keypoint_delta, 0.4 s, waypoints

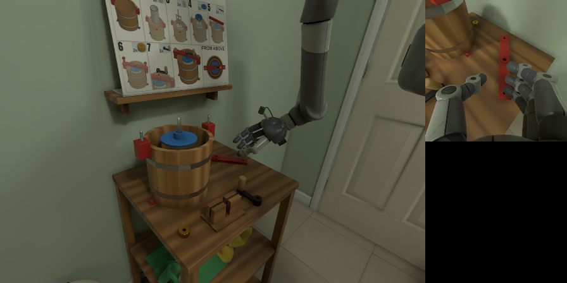R 135 360 722, -77 63 7, 12 4 99, 39, tips 0 -32 175, 30 30 178, 0 30 178, -30 30 178. Base. Camera 438, 2 42 91, 100 -5 0

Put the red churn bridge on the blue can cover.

R440469516556551495560548504t500501500i500500500m500500500r500501500 B500500500
